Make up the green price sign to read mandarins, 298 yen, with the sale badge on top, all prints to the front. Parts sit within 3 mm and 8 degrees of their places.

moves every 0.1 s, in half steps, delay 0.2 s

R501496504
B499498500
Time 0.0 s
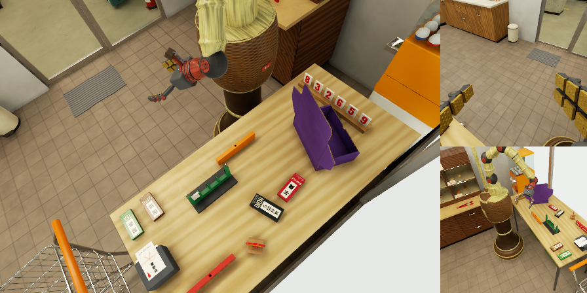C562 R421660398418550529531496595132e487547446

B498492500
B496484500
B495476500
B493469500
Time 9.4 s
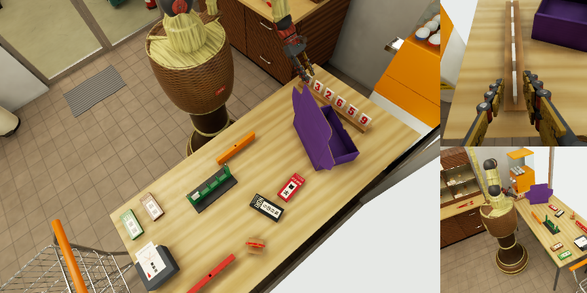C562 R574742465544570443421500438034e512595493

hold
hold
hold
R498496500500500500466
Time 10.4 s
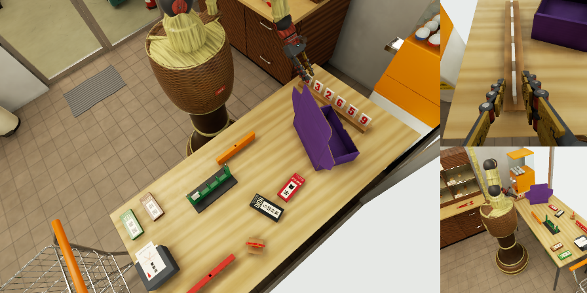C562 R574742465544570444421500438025e511595492

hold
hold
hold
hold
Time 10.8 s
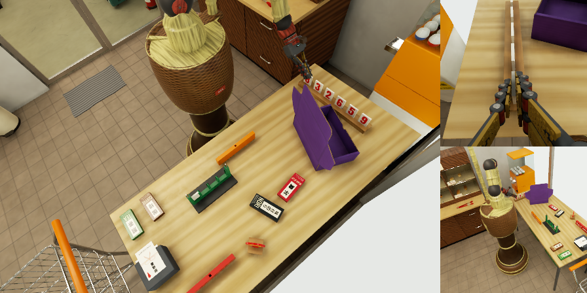C562 R574742465544570444421500438005e511595492

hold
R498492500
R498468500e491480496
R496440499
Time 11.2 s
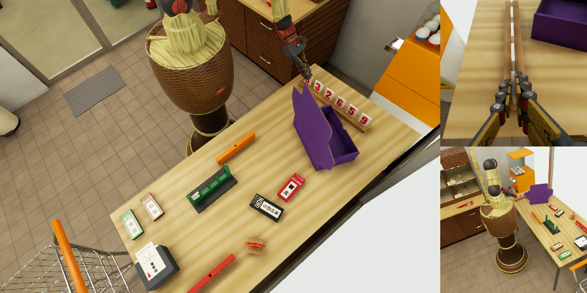C562 R574742465544570444421500438005e511595492

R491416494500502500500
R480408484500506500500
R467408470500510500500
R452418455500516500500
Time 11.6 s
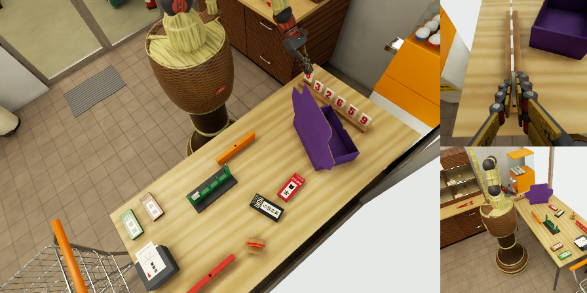C562 R573730464544570444421500439006e507586491

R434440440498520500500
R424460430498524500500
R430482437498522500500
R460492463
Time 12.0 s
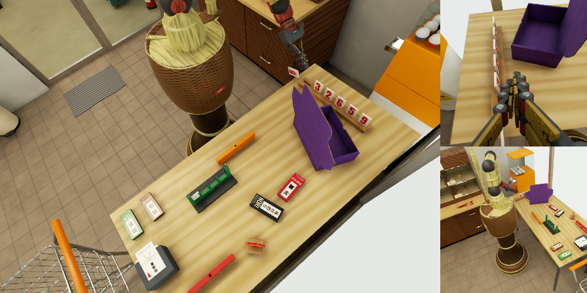C562 R563716454538570440415500447000e499572485

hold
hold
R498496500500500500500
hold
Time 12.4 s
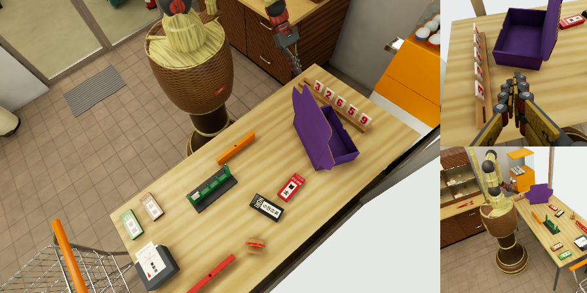C562 R556715448533570437411500454000e496569482

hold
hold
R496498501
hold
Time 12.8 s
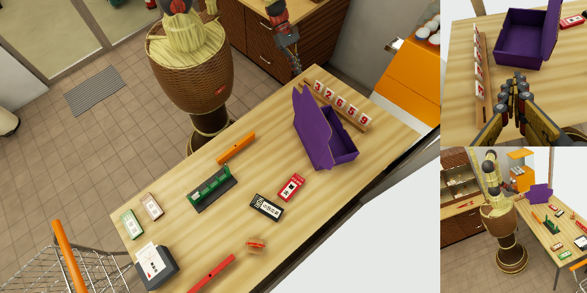C562 R556714447533570437411500454000e496568482

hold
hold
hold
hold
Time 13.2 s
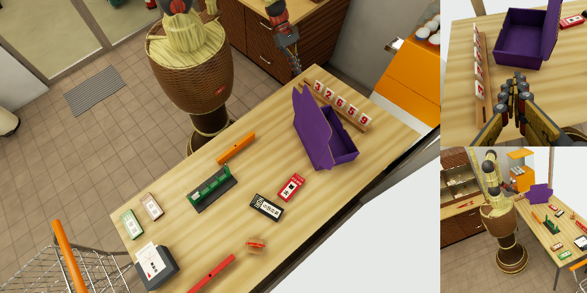C562 R556715448533570437411500454000e496569482

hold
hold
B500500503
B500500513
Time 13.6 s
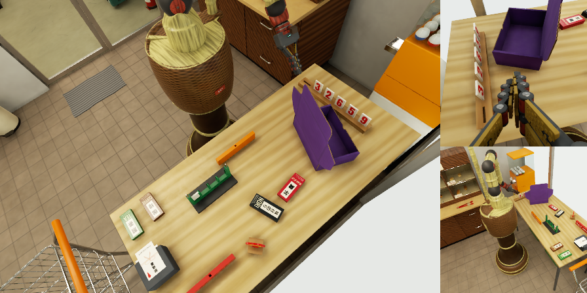C562 R556715448533570437411500454000e496569482

B500500530
B500500548
B500500561
B500500569
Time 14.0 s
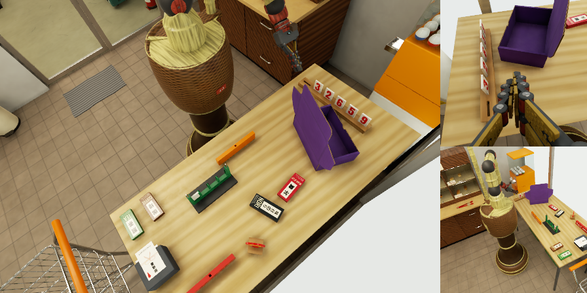C562 R557715454537570439414500449000e495569484

B500500571
B500500567
B500500557
B500500542
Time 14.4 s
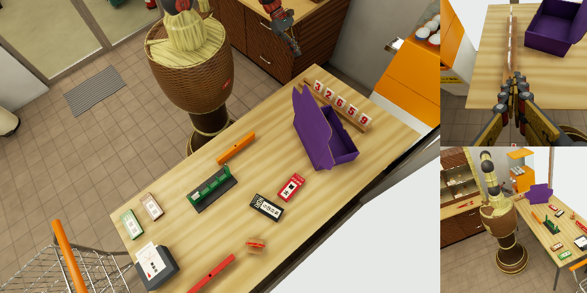C562 R558714478548570447425500433000e492569495

B500500524
hold
hold
hold
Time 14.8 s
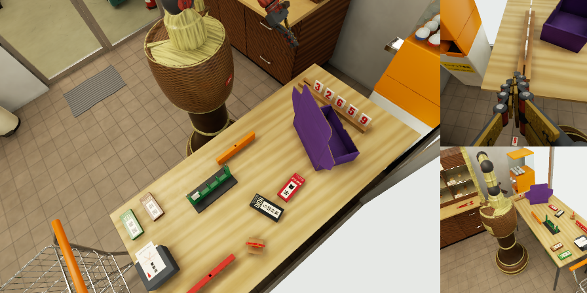C562 R557714491553570452433500426000e489569503

hold
hold
R491512516504504507540
R485528534510508516540
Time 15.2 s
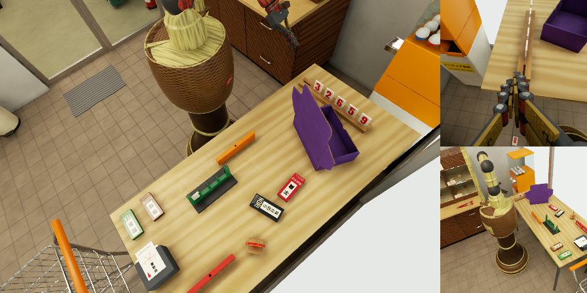C562 R557715491553570452433500426000e489569503

R480546551515512523540
R476554562518514529540
R473560565521516530540
R473560567521516530540
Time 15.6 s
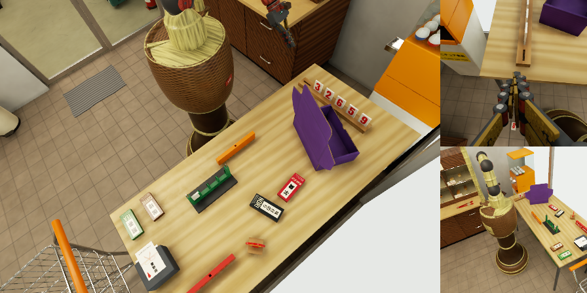C562 R554722498541579454428497430000e493570506

R473564565523516530540
R472570563525516530540
R471580557526516527536
R470590553525516523500
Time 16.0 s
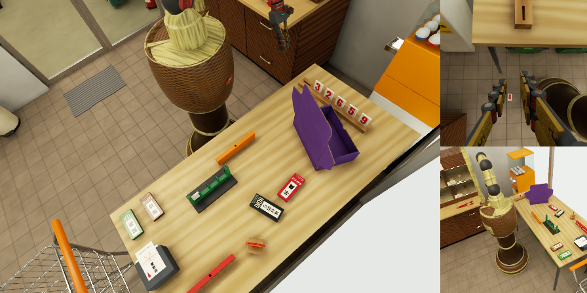C562 R549735512518591463422490438028e503574514

R473598546524514519500
R473604538522512518500
R475606528521510514500
R475608519518508509500
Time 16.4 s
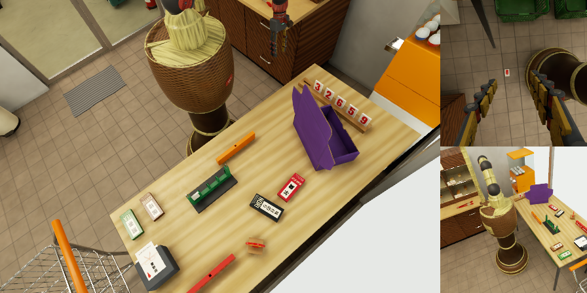C562 R544754523500597476418486445060e514586519

R478608511517504505500
R476610505515502503500
R479610498515502501500
R480612494512502500500
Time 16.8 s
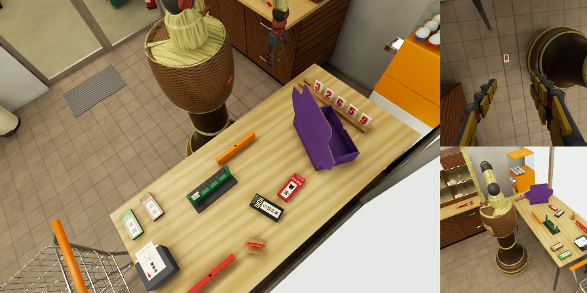C562 R540777527492599488416487447060e523604521

R483612489509500496500
R483610487509498494500
R483610487509498494500
R483610485509498496500
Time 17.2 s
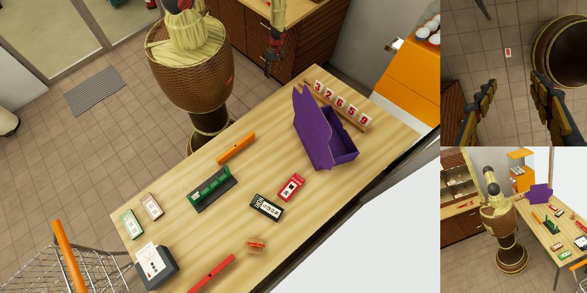C562 R537800526492600495416491447060e527625521

R485610485507498494500
R482606483507496494500
R485596487507496494500
R485582489507498496500
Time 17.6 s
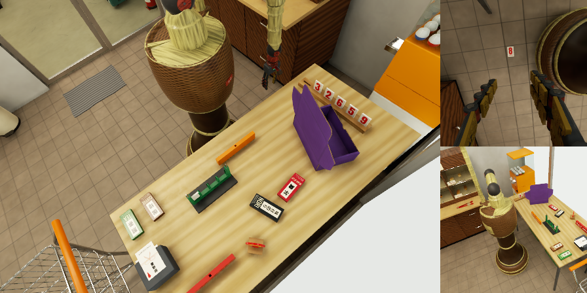C562 R534823524495600499416495445060e526647517

R490558492505500497500
R492538491504500497500
R497516496
R498504498
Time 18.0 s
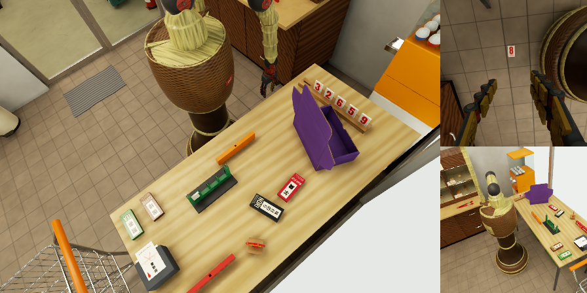C562 R532839522496600503417499444060e517666510

hold
hold
hold
hold
hold
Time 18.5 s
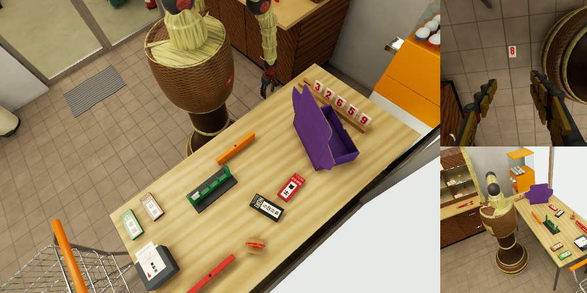C562 R532840522497600504417500444060e515669509

R498500498
R498506498e502512500
R498514498e502520502
R496520499e502526502
R496526499e502534502
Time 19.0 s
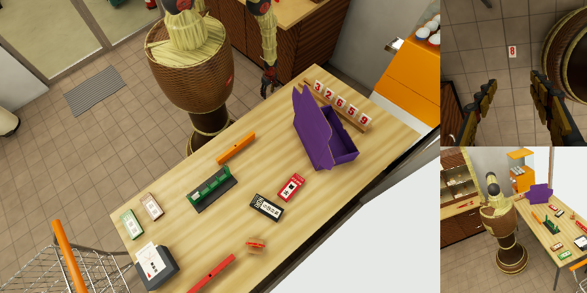C562 R532842521497600504417500444060e515670509

R498532500e502540502
R498540500e502546502
R500546500e504552501
R500546500e504552501
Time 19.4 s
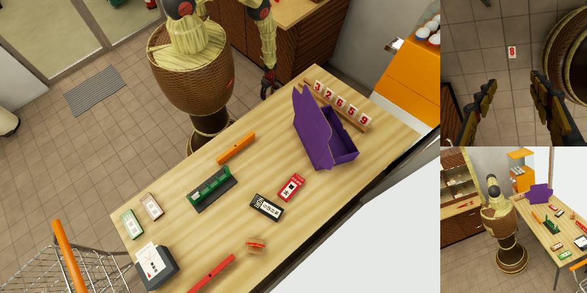C562 R532849521497600504417499444060e515676508

R500542498e504548501
R498536498e502544502
R498532500e502540502
R498532500e504538501
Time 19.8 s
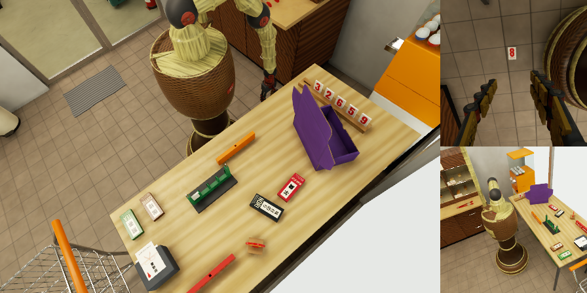C562 R532858521497600504417499444060e515686508

R498536500e504542501
R498536498e504542501
R498534498e504542501
R498530498e504536501
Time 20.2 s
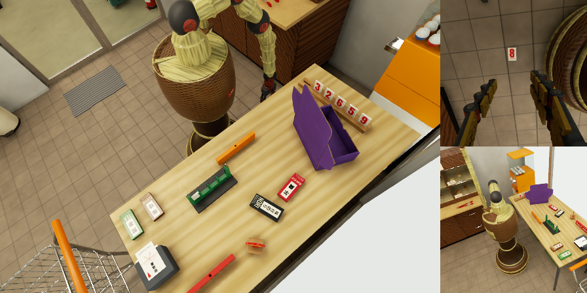C562 R532866522497600504417500444060e515694508

R498530498e504536501
R500532500e502538502
R498532500e502538502
R498530500e502536502
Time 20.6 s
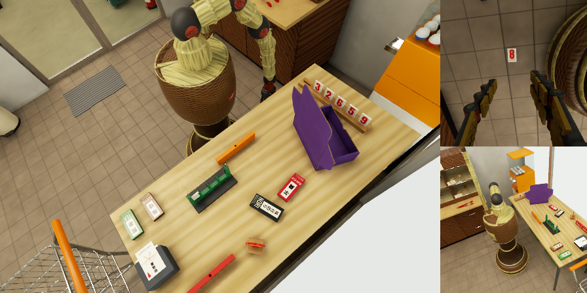C562 R532873521497600504417500444060e515701508

R498528498e504534501
R498530498e504536501
R498530498e504536501
R498526500e504532501
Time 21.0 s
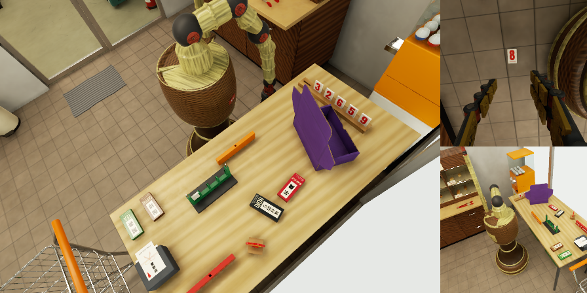C562 R532880521497600504417500444060e515708508

R500522500e504528501
R498522500e504526501
R498526498e504532501
R498526498e502532502
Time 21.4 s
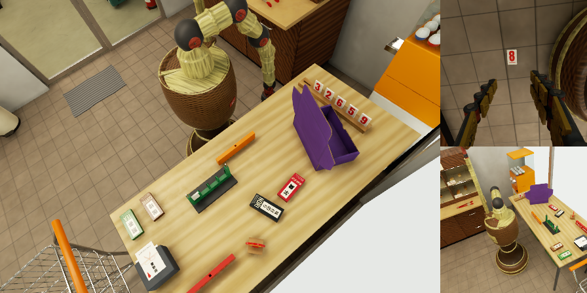C562 R532886522497600504417500444060e515714508

R498524498e502530500
R500520500e502526502
R498522498e504528501
R500522500e504528501
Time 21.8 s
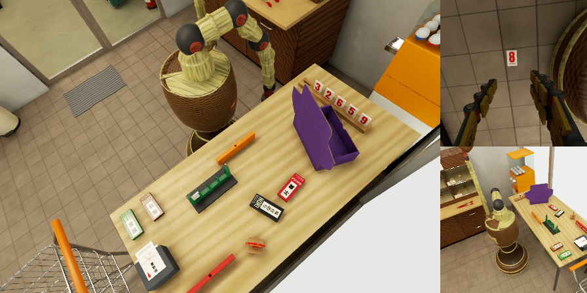C562 R532892521497600504417500444060e515720508

R498522498e502528502
R498518500e502524502
R498518500e502524502
R500516500e504522501
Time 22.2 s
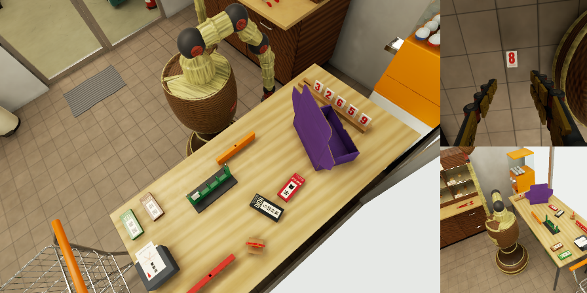C562 R532897521497600504417500444060e515725508

R500518498e504524501
R500516498e504522501
R498518500e502524502
R498516500e502522502
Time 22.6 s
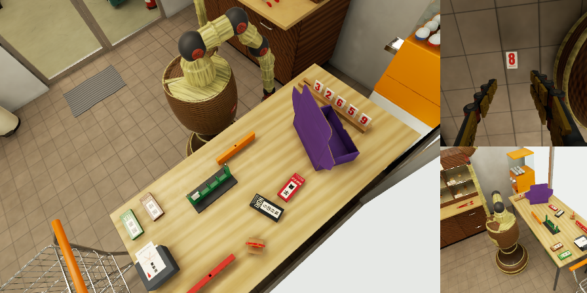C562 R532901521497600504417500444060e515729508

R498516500e502520502
R498514498e502518502
R500512500e502518502
R500512500e502518502
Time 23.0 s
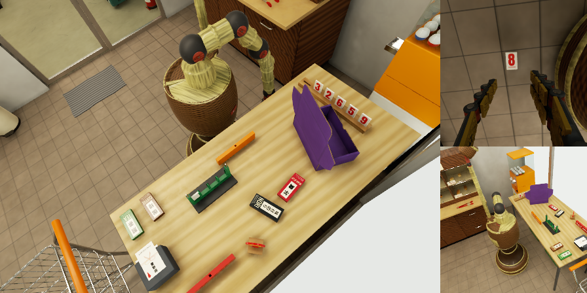C562 R532905521497600504417500444060e515733509

R500512500e504518501
R498512498e504518501
R498512498e502518500
R500510500e502516502
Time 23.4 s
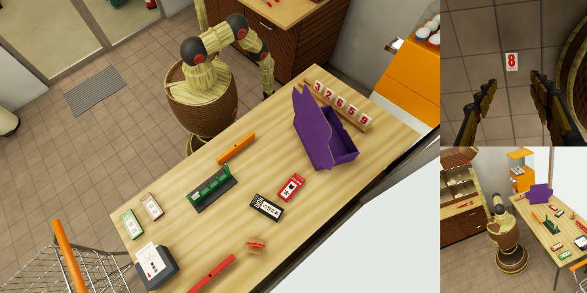C562 R532908521497600504417499444060e515736509

R498510500e502516502
R498510500e502516502
R498508498e502514502
R500510498e504514499
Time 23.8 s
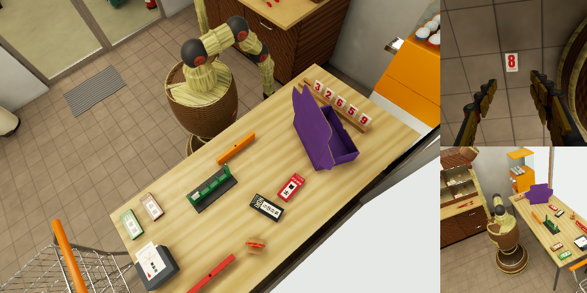C562 R532911522497600504417500444060e515739509

R500510500e504516501
R498512500e502518502
R498508500e502514502
R500508500e502514502
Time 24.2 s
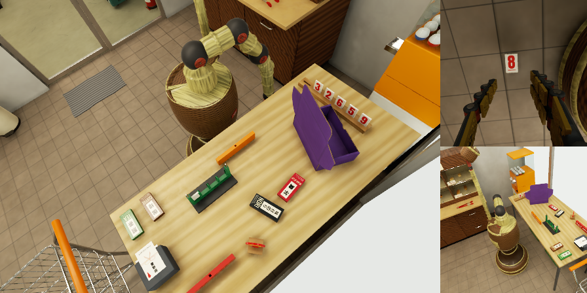C562 R532914521497600504417499444060e515742508

R500506498e504512501
R500508498e502514500
R500506500e502512502
R498506500e502512502
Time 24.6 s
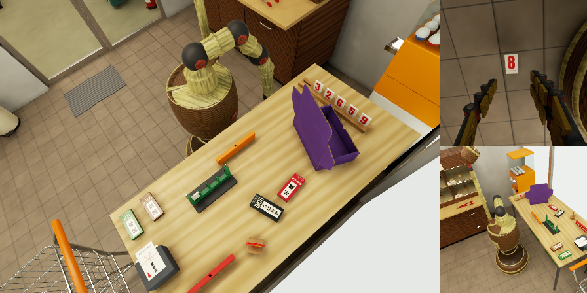C562 R532916521497600504417499444060e515744509

R498504500e502510502
R498504500e502510502
R498504500e504510501
R498506498e504512501
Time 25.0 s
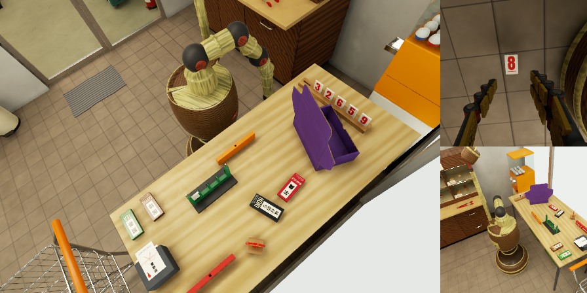C562 R532918521497600504417500444060e515746508

R500506498e504512499
R500506498e502512500
R500504500e502510502
R498506500e502512502
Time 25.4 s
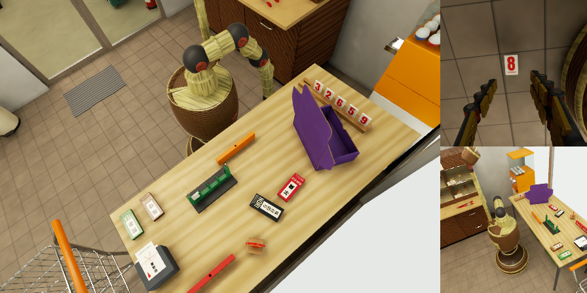C562 R532920521497600504417500444060e515748509

R498506500e502512502
R498504500e502510502
R500502500e504508501
R500502498e504508501
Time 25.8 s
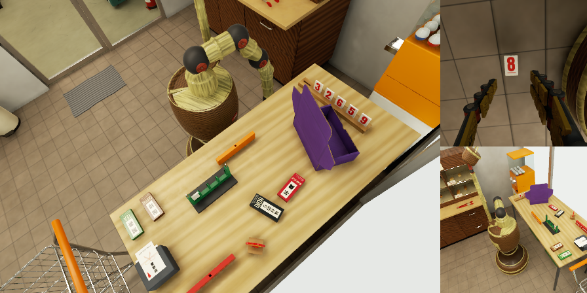C562 R532921521497600504417500444060e515750509

R500504498e502510500
R500504500e502510500
R498504500e502510502
R498502500e502508502
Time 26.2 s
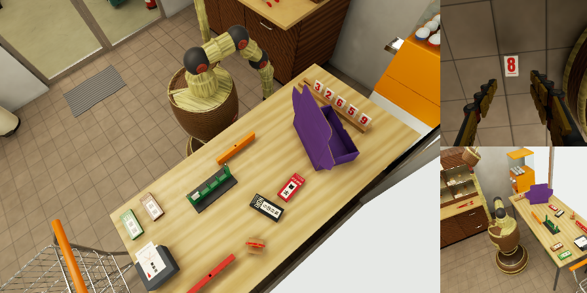C562 R532923521497600504417500444060e515751508

Re502506502
R500500500e504506501
R498502498e504508501
R498504498e502510500
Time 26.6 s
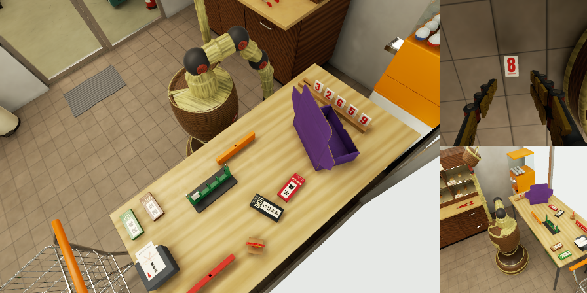C562 R532923522497600504417500444060e515752509

Re502506500
R500500500e502506502
R500502500e504508501
R500504500e504508501
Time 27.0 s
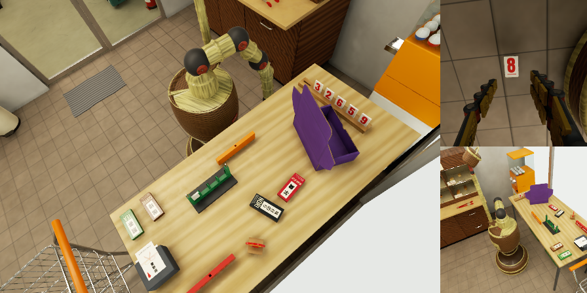C562 R532925521497600504417500444060e515753508

R498506498e502510502
R498504498e502510500
R498502500e502508500
Re502506502
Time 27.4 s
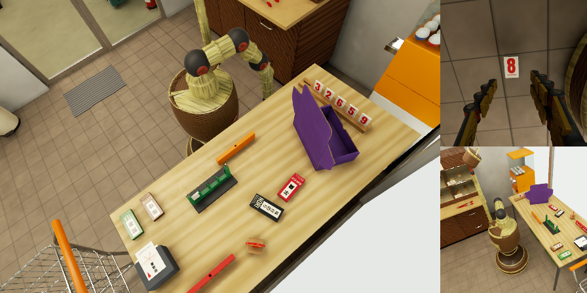C562 R532926521497600504417500444060e515754509

R500498500e504504501
R500500498e504506501
R500502498e502508500
Re502506502
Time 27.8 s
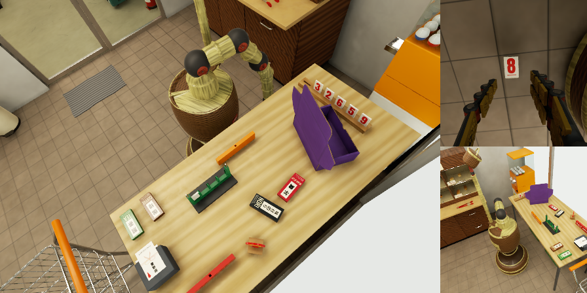C562 R532927521497600504417500444060e515755509

R498500500e502506502
R498500500e502508502
Re502506502
hold
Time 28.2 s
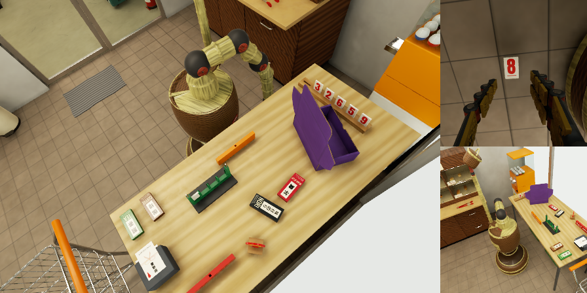C562 R532928521497600504417500444060e515756508

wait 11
R498500500
R498510500e502518502
R500528498e502534502
R498544498e502550500
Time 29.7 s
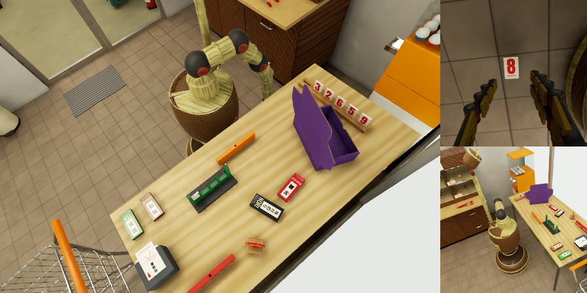C562 R532928522497600504417500444060e515756509

R498550498e502556500
R500544500e502552502
R500534500e504540501
R500516500e505522503
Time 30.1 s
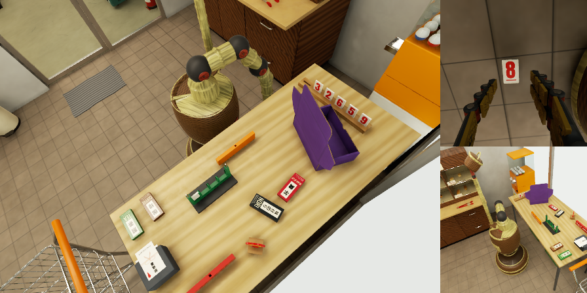C562 R532938521497600504417499444060e515765508

hold
R500496500
hold
hold
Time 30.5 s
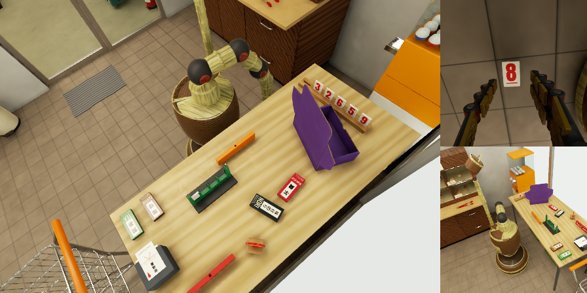C562 R532941522497600504417500444060e515770509

hold
R504516499
R508536498
R510550498
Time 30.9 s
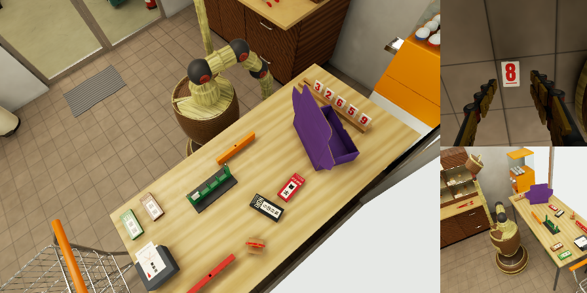C562 R532942521497600504417500444060e515770509

R510550500
R506548499502500498500
R502544500
R500536500
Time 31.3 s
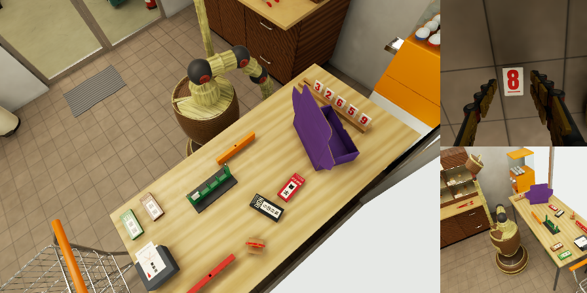C562 R534952521497600504417499444060e515780508

R502526500
R500514498
hold
hold
